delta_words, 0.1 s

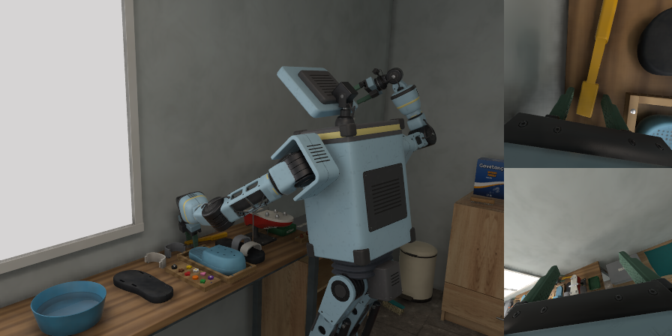R 493 99 2062, -76 50 42, 62 38 68, 110. L -254 721 1754, 6 95 31, 62 21 -76, 51. Base. Camera 1544, 0 22 98, 100 -1 0

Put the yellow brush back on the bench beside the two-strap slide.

R right 1 up 1 near 1 tipaway 0 L right 1 up 30 near 4 tipnear 1 open 40 B500500500
